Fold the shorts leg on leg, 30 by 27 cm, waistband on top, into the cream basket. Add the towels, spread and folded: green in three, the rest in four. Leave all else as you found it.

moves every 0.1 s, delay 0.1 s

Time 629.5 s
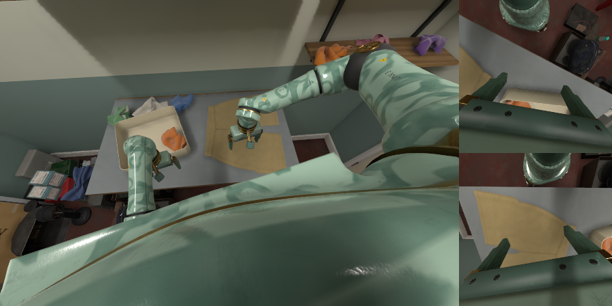C565 R517653332500600500405500468110e577559327 L432665305500600500405500469110e445613233 E481564

hold
E504490
E513464
E525431
E535403
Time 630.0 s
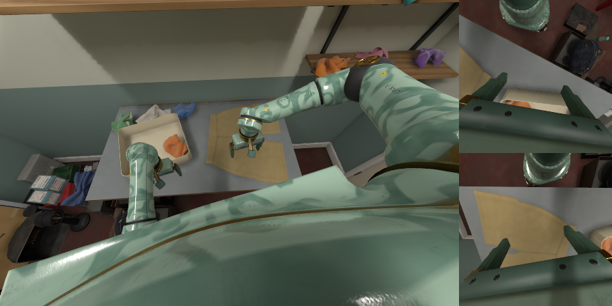C560 R520655330500600500404500471110e580560324 L434666306500600500404500471110e445615234 E483560

E539391
E536398
E527426
hold
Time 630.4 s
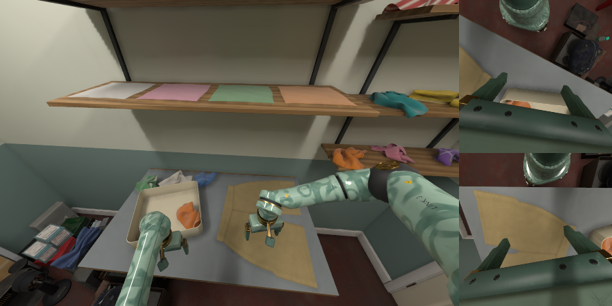C535 R535664322500600500401500486110e593569307 L446675312500600500401500487110e446624239 E492534

hold
hold
hold
hold
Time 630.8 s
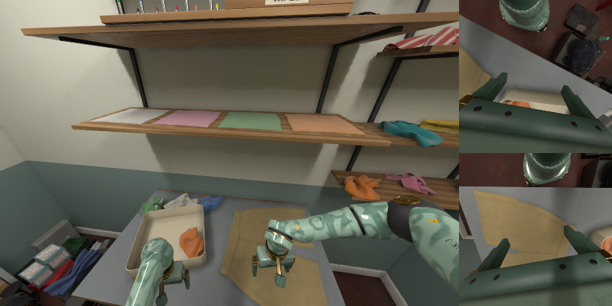C529 R538666321500600500401500489110e596571303 L449677313500600500400500490110e446626241 E494529

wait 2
R500499500 L500499500
Re501501500 Le502503500
L500500500
R500500499e501502500 Le502505500
hold
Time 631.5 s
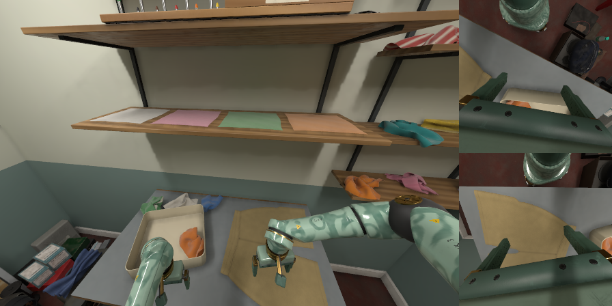C529 R538665321500600500401500489110e596570303 L449676313500600500400500490110e447626241 E494529

hold
hold
hold
hold
Le482501501
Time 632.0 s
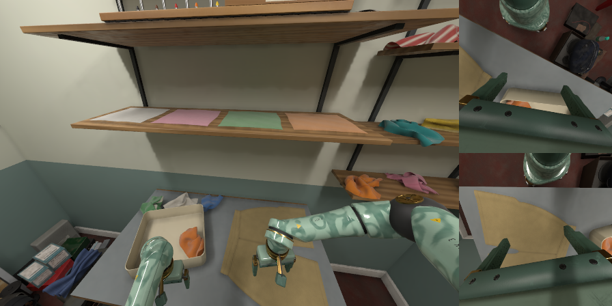C529 R538664321500600500401500489110e597570303 L449676313500600500400500490110e447626241 E494529

L500499500e464500503
Le456497506
Le455494509
L500499500e455490512
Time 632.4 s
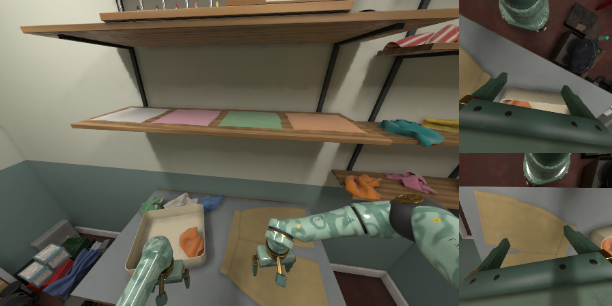C529 R538664321500600500401500489110e597570303 L450675313499600500400499490110e435625242 E494529

L501499500e456486515
Le458482518
Le461479520
Le465476521
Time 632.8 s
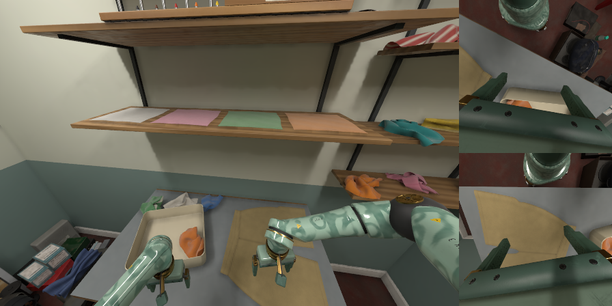C529 R538664321500600500401500489110e597570303 L450675313499600501400499490110e417620249 E494529

Le469474522
L500499499e473473524
Le477472524
Le482471524
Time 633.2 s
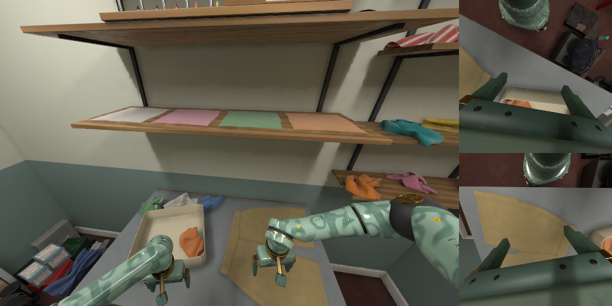C529 R538664320500600500401500489110e597570303 L450675313499600501400499490110e403609258 E494529

Le486470524
L500499500e489470524
L501499500e493470524
Le496470524
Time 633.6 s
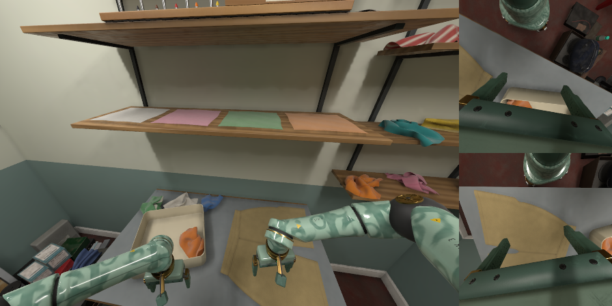C529 R538664321500600500401500489110e597570303 L450675313499600501400499491110e397597269 E494529

Le499469524
L501500499e502469523
L501499499500500499500e506469523
Le507474519
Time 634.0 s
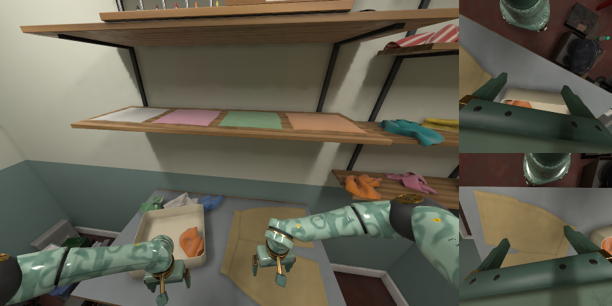C529 R538664321500600500401500489110e597570303 L450676313499600501400500491110e397584279 E494529

hold
L500500500499500500500
hold
L500499499
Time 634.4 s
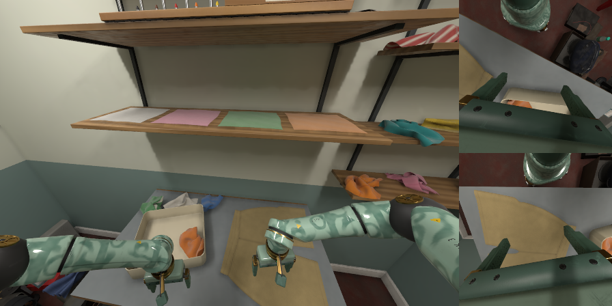C529 R538664321500600500401500489110e597570303 L449676313500600500400500490110e399577284 E494529

hold
hold
hold
Re501501500 Le499500501
Re502502500 Le498501501
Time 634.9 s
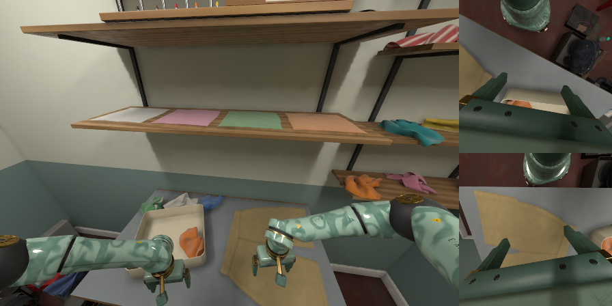C529 R538664321500600500401500489110e597570303 L449675313500600500400500490110e399577284 E494529

Re502503500 L500499500e497502501
Re502503501 Le497502501
R500499499e503503501 Le497503501
Re503504500 Le496504500
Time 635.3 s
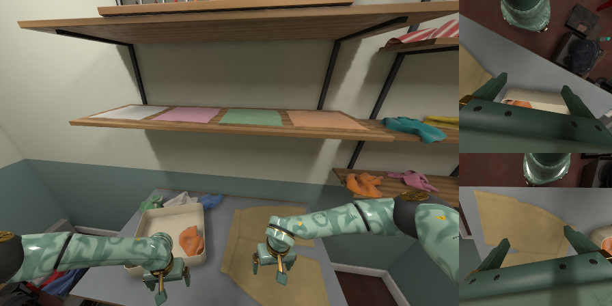C529 R538660320500600500401500489110e598568303 L450672313500600500400500490110e398574284 E494529

R500499500e503505500 Le496504500
Re503505501 L500499500e496505501
Re503506501 Le495505501
Re504507501 Le495506501
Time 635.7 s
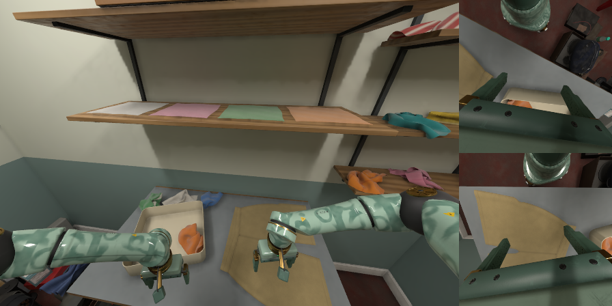C529 R539655320500600500401500489110e599564303 L449666313500600500400500490110e396571284 E494529

Re504507500 Le495506501
Re504507500 Le495507500
Re504507500 Le495507500
Re504508501 Le495507501
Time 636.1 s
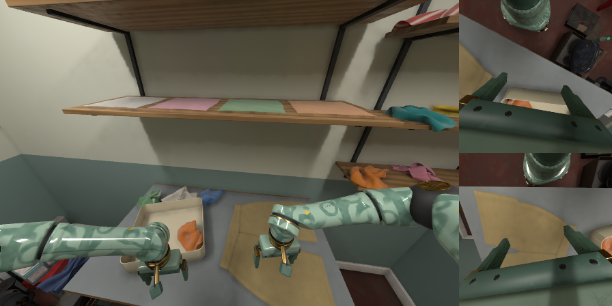C529 R539648320500600500401500489110e601560303 L449659312500600500400500490110e394566284 E494529

Re504509501 Le495507501
Re504509500 L500499499e495508501
Re504509500 Le495508500
R500499500e503508500 Le496508501
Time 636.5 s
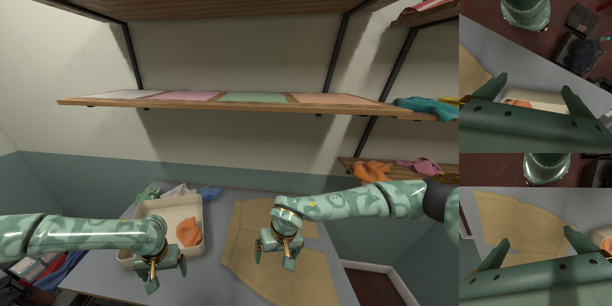C529 R539639319500600500401500489110e603555302 L450650311500600500400500490110e392561283 E494529

Re503509501 Le496507501
Re503510500 Le496508501
Re503509500 L501500500e496508501
R500499499e503509500 Le496508501
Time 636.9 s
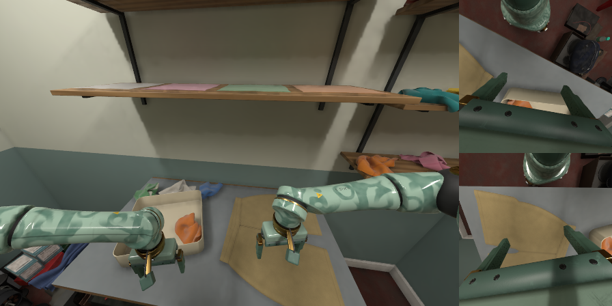C529 R539631318500600500401500489110e605551301 L450642310500600500400500490110e390556282 E494529

Re503511500 Le496509500
Re502509500 Le496507500
Re502508501 Le497506500
Re502508501 Le497506500
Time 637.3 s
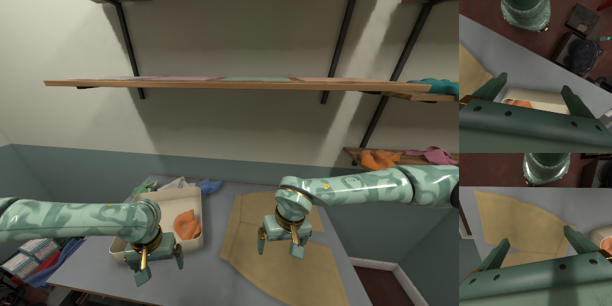C529 R539621316500600500401500489110e606546300 L450633309500600500400500490110e388551281 E494529

Re502508501 Le497506500
Re502508501 Le497506500
Re501508501 Le497506500
Re501508501 L500500500500500500500e497506500
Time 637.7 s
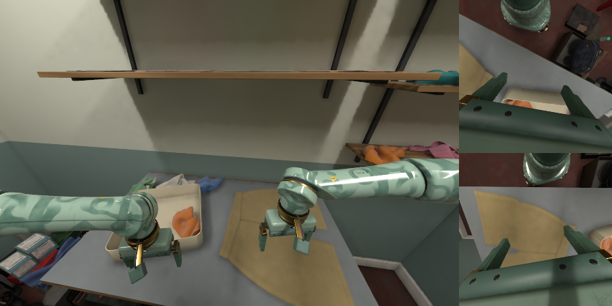C529 R539614315500600500401500489110e607542298 L450626307500600500400500490110e387547280 E494529

Re501509501 Le497507500
Re501509501 L500500499e497507500
Re501509501 Le497506501
Re502511501 Le498508501
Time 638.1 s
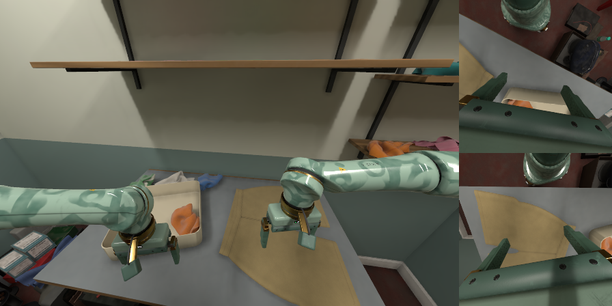C529 R539608313500600500401500489110e608540297 L450620306500600500400500490110e386543278 E494529

R500500499e502512501 Le498510501
Re501511501 Le497508501
Re501511502 Le497509501
R499500500e500510502 Le498507501
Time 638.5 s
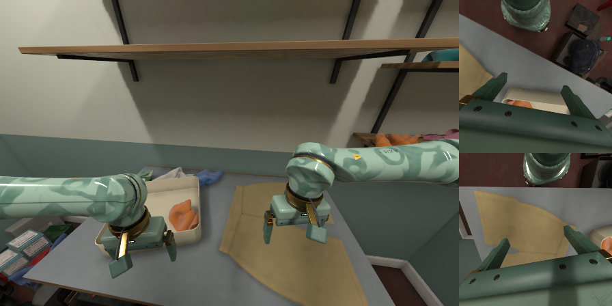C529 R540597310500600500401500489110e610534294 L450609303500600500400500490110e386536275 E494529

Re500509502 Le498506501
Re501507501 Le499506501
Re501506501 Le500505500
Re501507501 Le500505501
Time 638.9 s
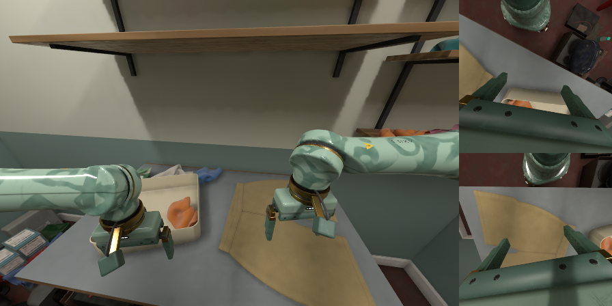C529 R540591308500600500401500489110e610531293 L451602301500600500401500490110e385532273 E494529

Re501506501 L500501500e499505500
Le498505500
R500501499
Re500503501 Le500501500
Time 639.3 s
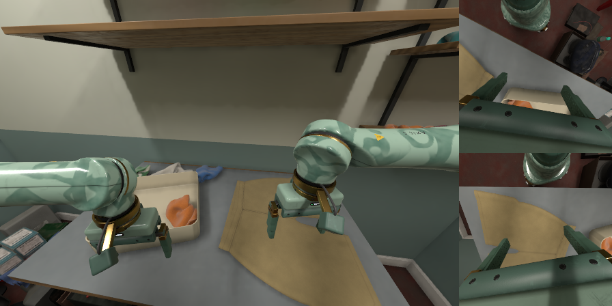C529 R540587306500600500401500489110e610529291 L451599299500600500401500490110e385530271 E494529

hold
hold
hold
hold
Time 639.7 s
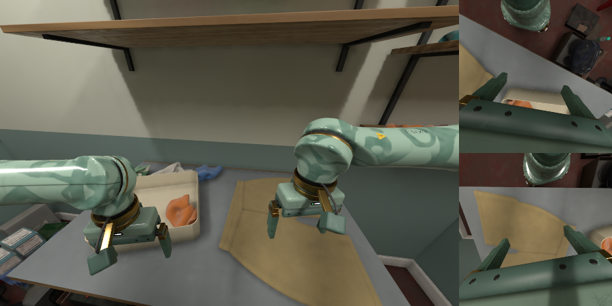C529 R540586306500600500401500489110e610529291 L451598299500600500401500490110e385530271 E494529

B501499500
B503496499
B507491497
B511485496
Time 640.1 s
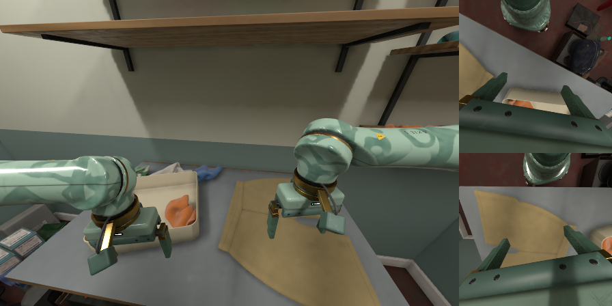C529 R540586306500600500401500489110e610529291 L451598299500600500401500490110e385530271 E494529

B514480495
B517477493
B520473492
B522469491
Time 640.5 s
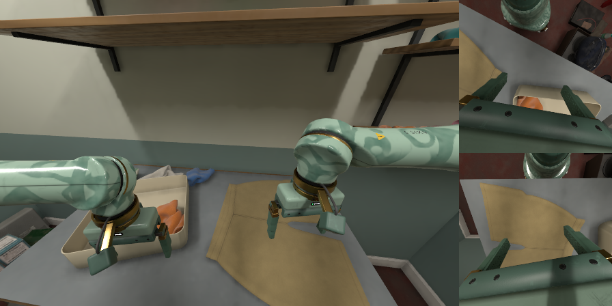C529 R540586306500600500401500489110e609529291 L451598299500600500401500490110e383530270 E494529

B524467490
B525465490
B526464490
B526464490
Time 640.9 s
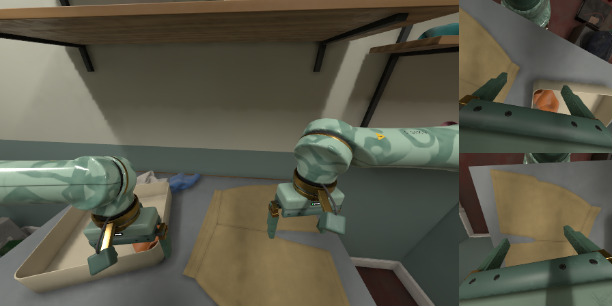C529 R540587306500600500401500489110e608529290 L451598299500600500401500490110e383530269 E494529

B526464490
B525465490
B523468491
R500499499 B521472492
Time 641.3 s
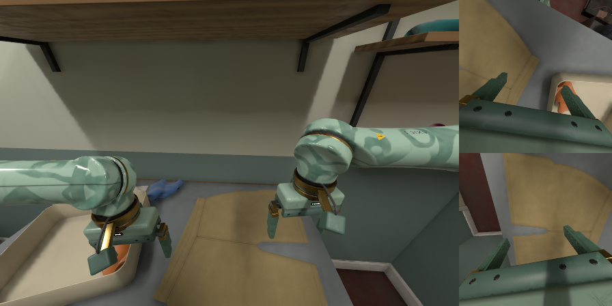C529 R540587306500600500401500489110e608529290 L451598299500600500401500490110e383530269 E494529

B518475493
B515479494
B512483495
B508488497
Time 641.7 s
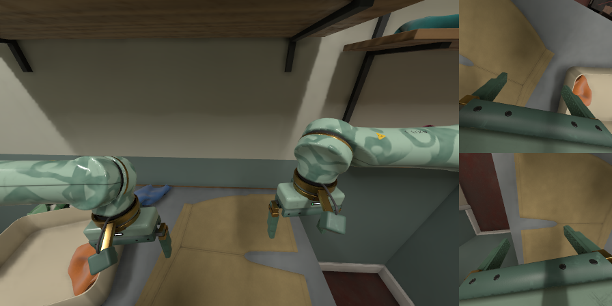C529 R540586306500600500401500489110e609529291 L451598299500600500401500490110e384530270 E494529

B504494498
hold
hold
L500500499
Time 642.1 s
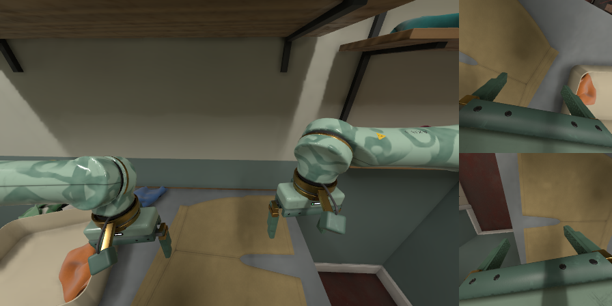C529 R540586306500600500401500489110e610529291 L451598299500600500401500490110e385530271 E494529

hold
hold
hold
E501501
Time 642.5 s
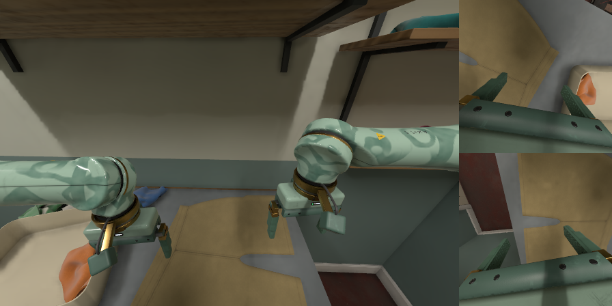C529 R540586306500600500401500489110e610529291 L451598299500600500401500490110e385530271 E494529

E507515
E517535
E524548
E521541
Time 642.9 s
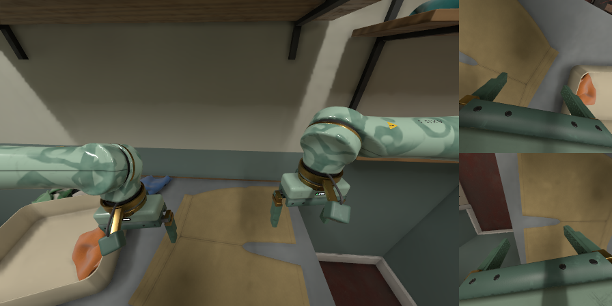C534 R543585305500600500400500493110e613528287 L454596301500600500400500494110e387528276 E497533

hold
hold
hold
hold
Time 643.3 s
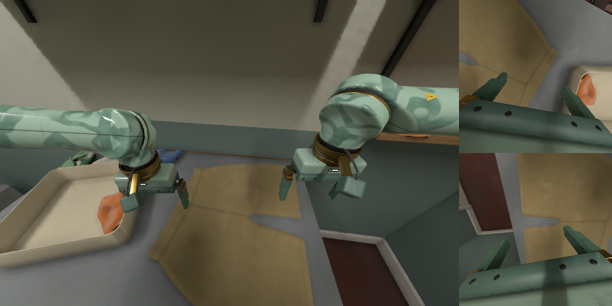C540 R548582303500600500400500499110e616525281 L458594304500600500400500500110e390526284 E500540

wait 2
R503505509502500500460 L501504508502500500460
R506511520503501500460 L502508518503501500460
R510517531504501500460 L504512529504501500463
R512521539506501500500 L505515535506501500500
